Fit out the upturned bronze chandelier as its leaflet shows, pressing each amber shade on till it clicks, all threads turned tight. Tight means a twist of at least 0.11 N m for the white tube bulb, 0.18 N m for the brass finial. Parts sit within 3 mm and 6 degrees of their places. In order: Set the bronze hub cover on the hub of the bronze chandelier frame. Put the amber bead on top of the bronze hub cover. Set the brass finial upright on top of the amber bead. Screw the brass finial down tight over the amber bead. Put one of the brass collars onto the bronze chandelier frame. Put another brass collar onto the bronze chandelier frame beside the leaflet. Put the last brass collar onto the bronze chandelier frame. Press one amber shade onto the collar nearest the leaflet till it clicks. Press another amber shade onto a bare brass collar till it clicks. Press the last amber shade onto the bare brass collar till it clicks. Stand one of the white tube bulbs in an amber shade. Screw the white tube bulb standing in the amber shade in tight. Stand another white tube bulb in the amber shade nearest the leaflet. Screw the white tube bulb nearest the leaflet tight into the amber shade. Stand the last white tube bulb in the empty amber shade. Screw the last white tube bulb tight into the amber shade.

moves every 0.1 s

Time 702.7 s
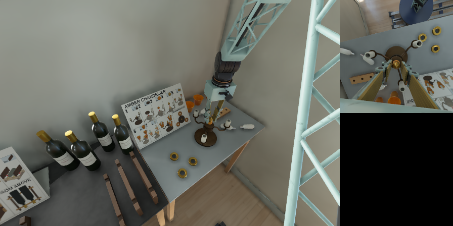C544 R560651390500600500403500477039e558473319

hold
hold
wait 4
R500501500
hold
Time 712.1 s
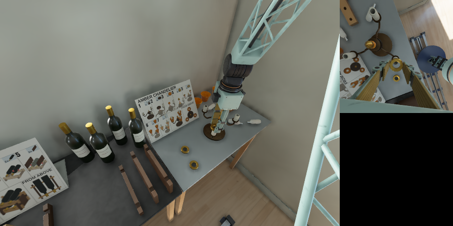C544 R564649375498600498505498400050e560466309

R504506504
hold
hold
hold
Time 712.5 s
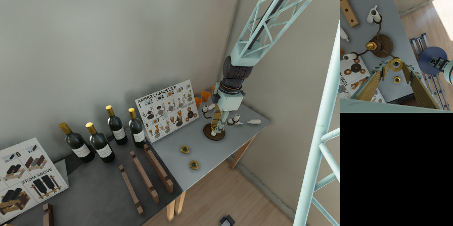C544 R565650375500600500505500400050e560467310

hold
R501503500
R501506500
R500508500
R500508500
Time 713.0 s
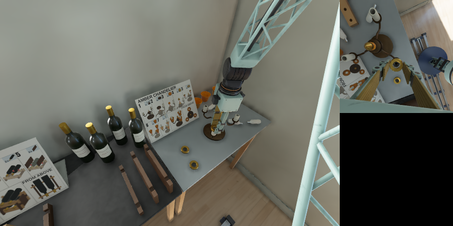C544 R565652375499600499505499400050e561468312

R500512500
R500517500
R500520500
R500518500
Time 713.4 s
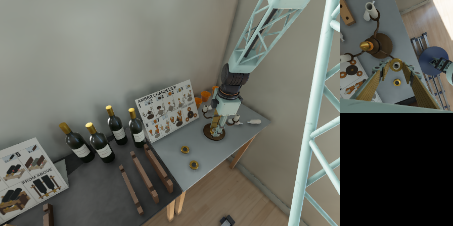C544 R565658375500600499505499400050e561472317

R500513500
R500509500
hold
hold
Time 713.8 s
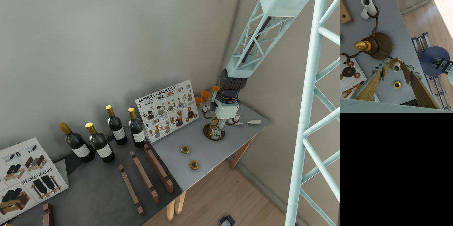C544 R565663376500600499505499400050e561474320

hold
R500500500500500500514
hold
hold
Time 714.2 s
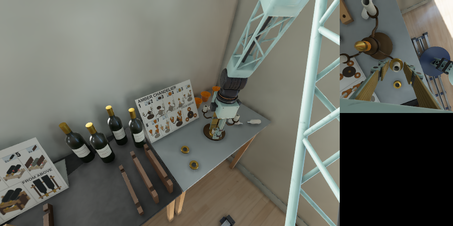C544 R565663376500600500505500400063e561474320

hold
hold
hold
R500491500
R500482500
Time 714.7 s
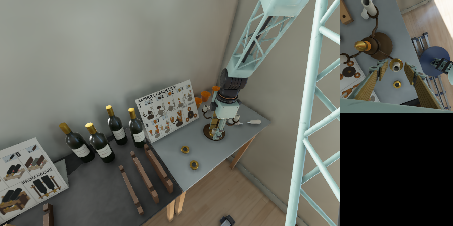C544 R565661375500600499505499400064e561473319

R500474499
R498475500500500500506
R492486499
R484501497
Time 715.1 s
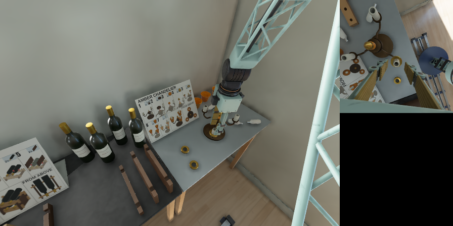C544 R564652375500600500505500400067e560468312

R473519496
R464529493
R458536492
R457535491
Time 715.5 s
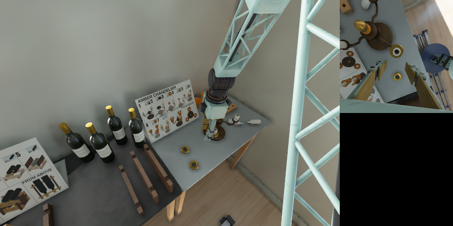C544 R550663373501600499505499400070e551473319

R457534489
R457533488
R459530489
R464526489
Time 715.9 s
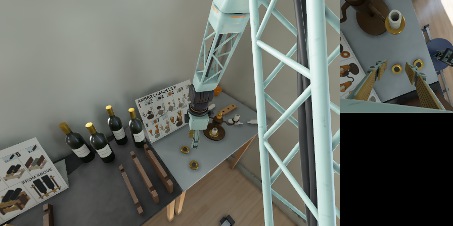C544 R532677368501600499505499400070e537481328

R474519492
R484513496
R493505499
R498502500
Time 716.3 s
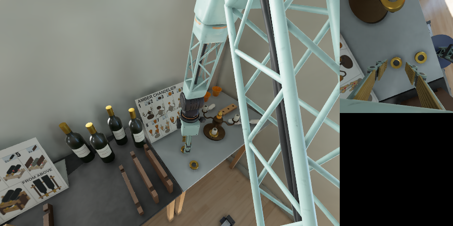C544 R524683366501600500505500400070e531485332

hold
hold
R500506500
R500512499
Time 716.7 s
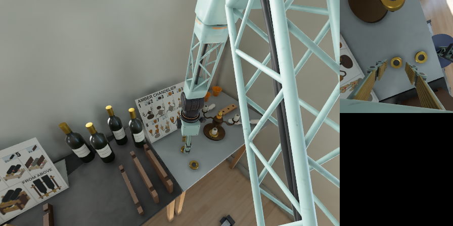C544 R524684366500600500505500400070e531486333

R500517500
R500516500
R500513500
R500509500
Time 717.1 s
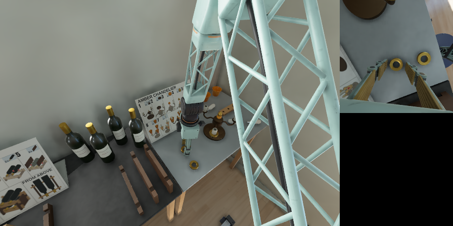C544 R524690366500600499505499400070e530491338

R500504500
hold
hold
R500500500500500500477
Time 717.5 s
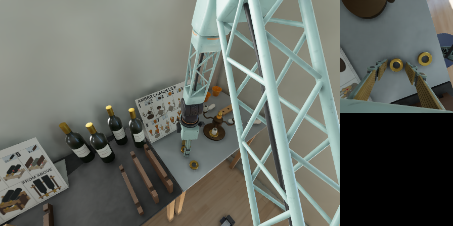C544 R524691366500600500505500400070e530492339

R500500500
hold
hold
hold
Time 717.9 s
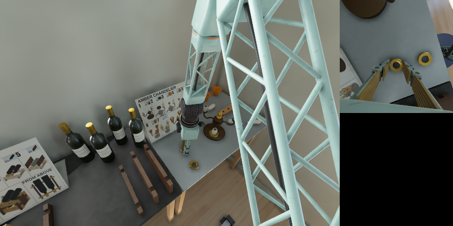C544 R524691366500600500505500400050e530492339

hold
hold
R500500500500500500496
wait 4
R500491500
R501480501
R506465508
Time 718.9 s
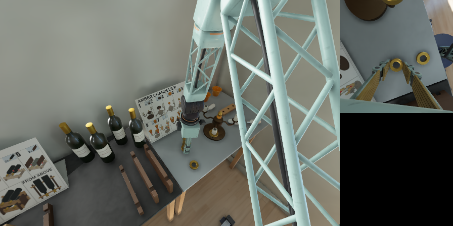C544 R524686366500600500505500400050e531489336

R511457519
R517455529
R521460535
R524465539
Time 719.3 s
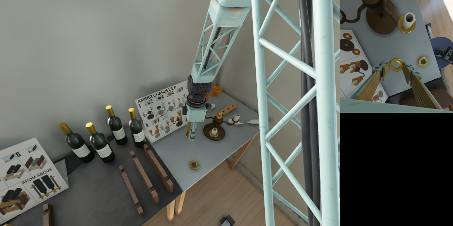C544 R532668378499600499506499400050e539479326

R525468542
R526471544
R527473545
R528476545
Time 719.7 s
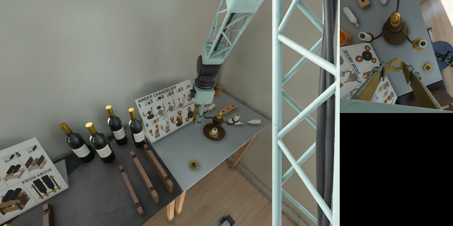C544 R543655396499600498505498400050e547478325

R529478547
R529482548
R529486548
R528492546
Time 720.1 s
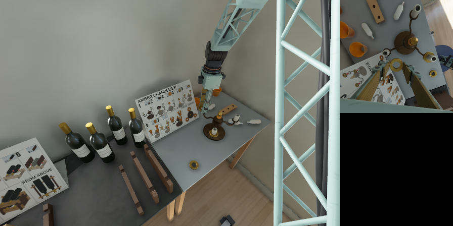C544 R555648416499600498505498400050e554482330

R526498541
R518504529
R510509515
R504507506
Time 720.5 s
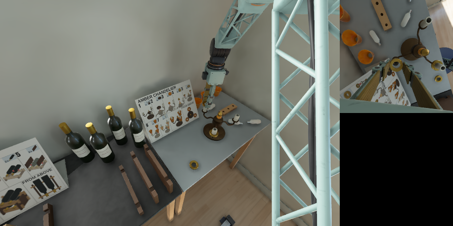C544 R561649426499600499505499400050e558488337

R501504502
hold
hold
hold
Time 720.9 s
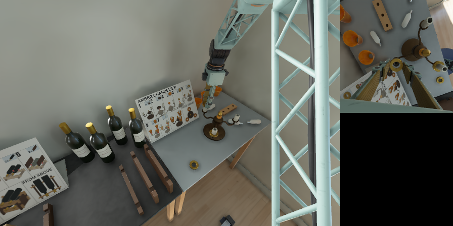C544 R561650426500600500505500400050e558488337

R500503500
R500506500
R500508500
R500508500
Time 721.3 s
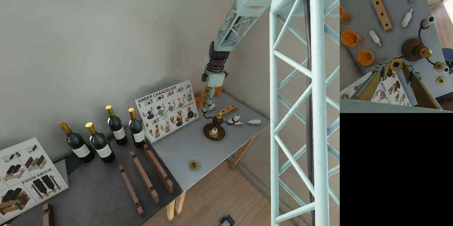C544 R561652426500600499505499400050e558489338

R500512500
R500517500
R500519500
R500518500
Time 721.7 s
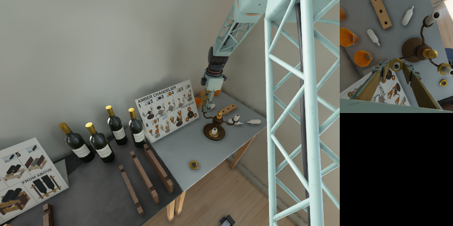C544 R561659426500600499505499400050e558493341

R500513500
R500509500
hold
hold
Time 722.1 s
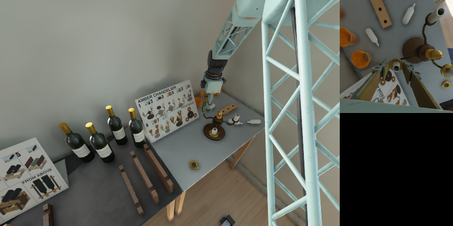C544 R561662426500600500505500400050e559495343

hold
hold
R500500500500500500514
hold
hold
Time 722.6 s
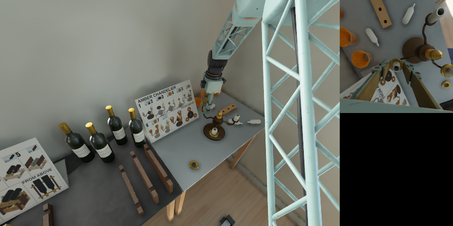C544 R561662426500600500505500400056e559495343

hold
hold
hold
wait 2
R499492500
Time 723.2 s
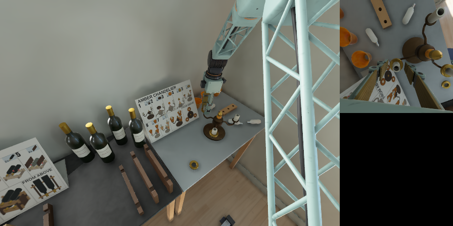C544 R561662426500600500505500400064e558494343

R499482500
R500470499
R500464497500500500506
R496469487
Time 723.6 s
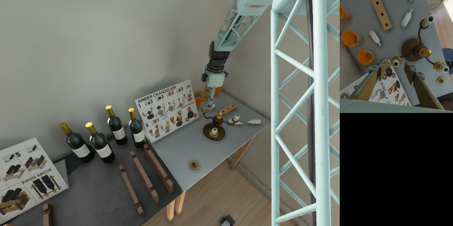C544 R561649425500600500505500400064e558489337

R492480475
R488496462
R486506454
R485513450
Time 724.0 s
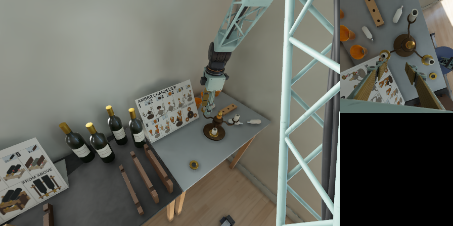C544 R556648409500600501505501400070e556480328

R485517451
R485519451
R485519452
R485519452
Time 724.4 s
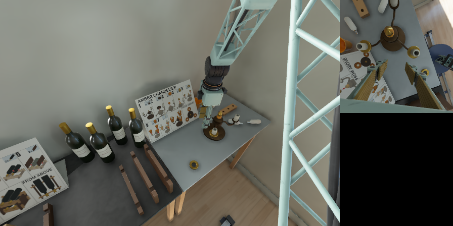C544 R549656388500600502505502400070e552475321

R485520453
R486521453
R486521452
R486522453
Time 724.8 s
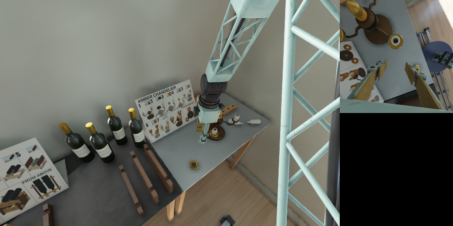C544 R543665368500600501505501400070e547473319

R486522454
R486523454
R486524455
R488525459
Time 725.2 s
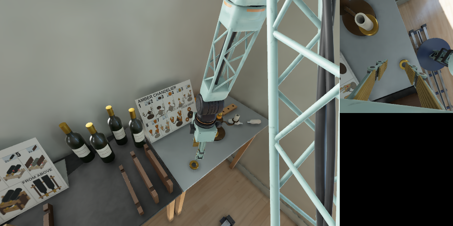C544 R537675349500600501505501400070e542475321

R490523465
R493519478
R497513488
R500507496
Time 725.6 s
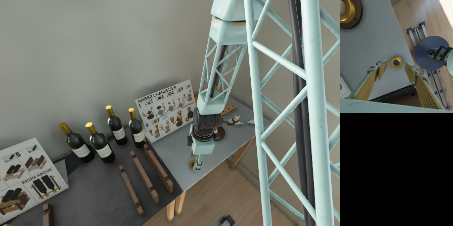C544 R535683340500600501505501400070e537481327

hold
hold
hold
R500506501
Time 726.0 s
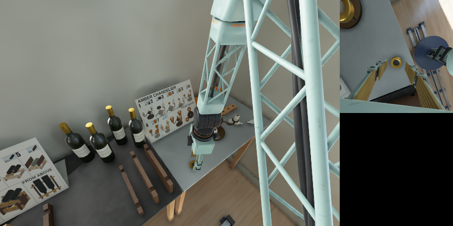C544 R535683341500600500505500400070e537481328

R500512501
R499516501
R499515499
R500513499
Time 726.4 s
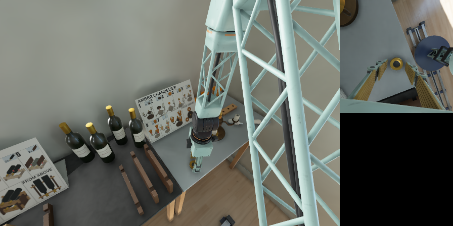C544 R535689341500600500505500400070e536486334

R501510500
hold
hold
R500500500
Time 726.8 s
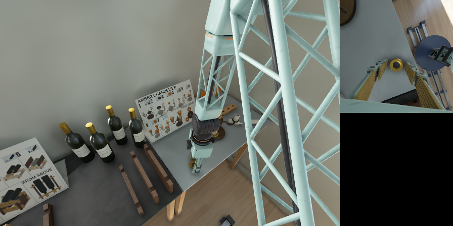C544 R535691341500600500505500400070e536489336

R500500500500500500478
hold
hold
hold
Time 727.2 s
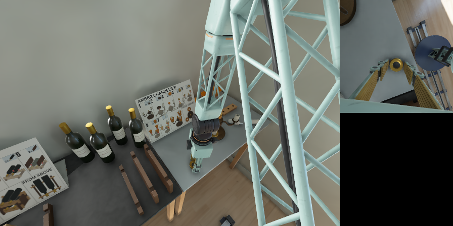C544 R535691341500600500505500400053e536489336

hold
R500500500500500500497
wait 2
R500493500
R501484501
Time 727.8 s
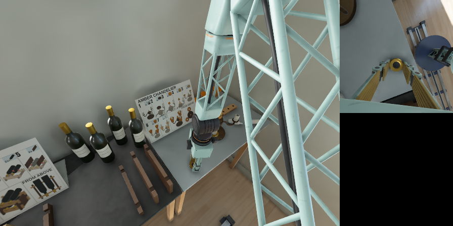C544 R535690341500600500505500400049e536488335

R507472502
R515464504
R525461508
R533463512
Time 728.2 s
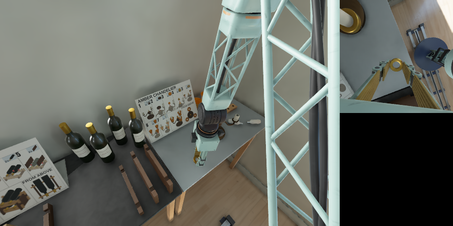C544 R541676343500600500505500400049e543476322

R540467516
R543470518
R544473519
R544475521500500499500
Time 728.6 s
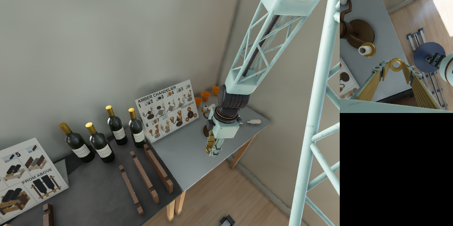C544 R558663350498600500505500400049e558467311

R544476524
R543479527
R542482531
R541484535
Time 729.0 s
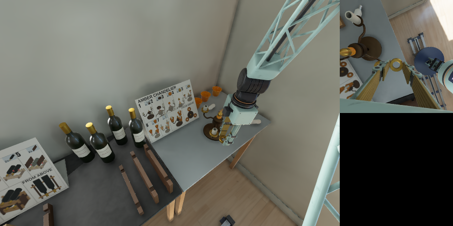C544 R575654360497600499505500400049e568465306

R539487538
R536489541
R533492544
R531495546
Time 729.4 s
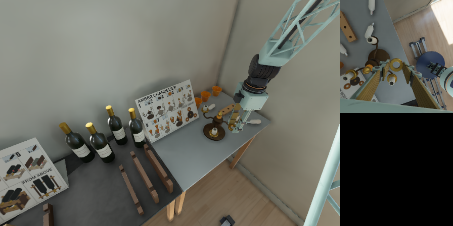C544 R590648377498600499506499400049e576469310

R530498547
R529499548
R525501545
R522503539
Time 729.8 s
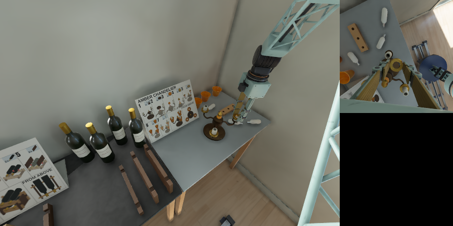C544 R602647396498600498505498400049e582477320

R516506527502500498500
R510507516
R503505507
hold
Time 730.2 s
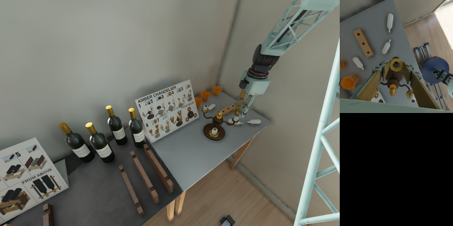C544 R607649404499600499505499400049e584481325

hold
R500500500
hold
hold
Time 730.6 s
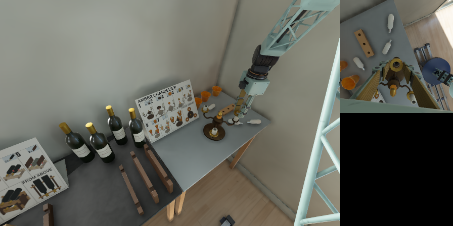C544 R607650404500600500505500400049e584481325

R500503500
R500506500
R500508500
R500508500
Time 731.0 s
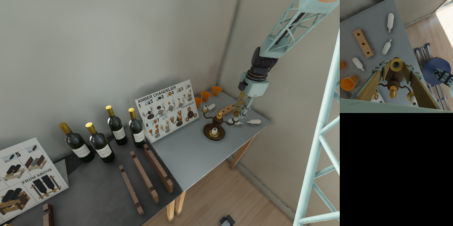C544 R607652404500600500505500400049e584482326

R500512500
R500517500
R500519500
R500518500
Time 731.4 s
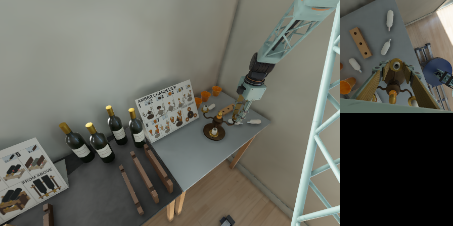C544 R607659404500600499505499400049e585485330

R500513500
R500508500
R500503500
hold
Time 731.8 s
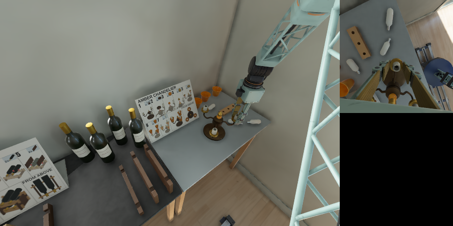C544 R607662404500600500505500400049e586487332

hold
hold
R500500500500500500514
hold
hold
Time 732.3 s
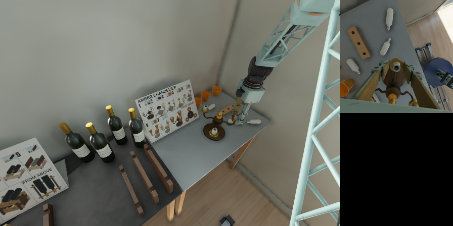C544 R607662404500600500505500400059e586487332

hold
hold
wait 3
R500491500
R500480500
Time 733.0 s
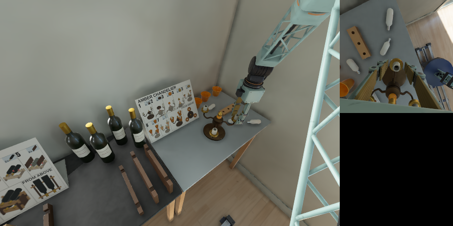C544 R607661404500600500505500400064e586487331

R500466500
R500461500
R500467500
R500479500
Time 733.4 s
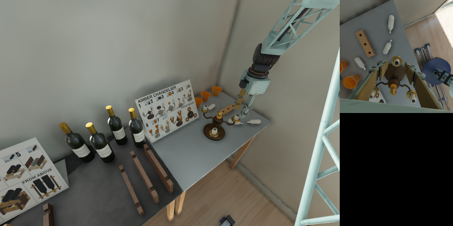C544 R607647405500600500505500400064e583480324

R500491500
hold
hold
hold
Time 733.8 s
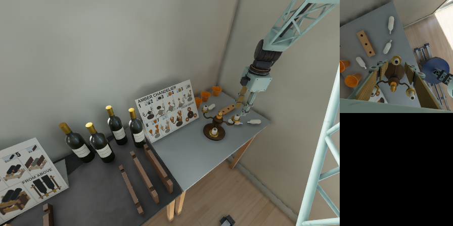C544 R607644404500600500505500400064e583478322

hold
B501499501
B506495506
B516487517
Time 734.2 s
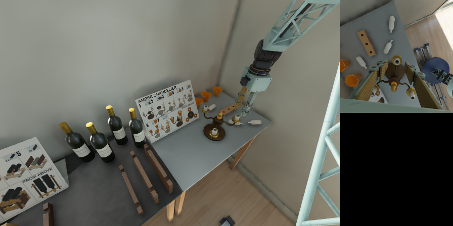C544 R607644404500600500505500400064e583479322

B528477529
R501501501 B537469539
B542462545
B544458549
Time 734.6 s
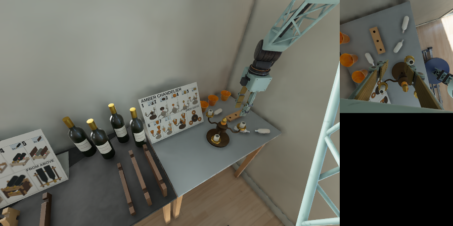C544 R607644404500600500505500400064e582479320

B543457550
B538459546
B531464539
B523471530
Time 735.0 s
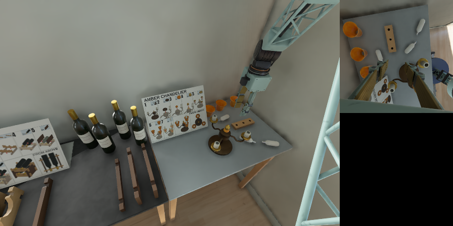C544 R607644404500600499506499400064e582479321

B513482519
hold
hold
hold
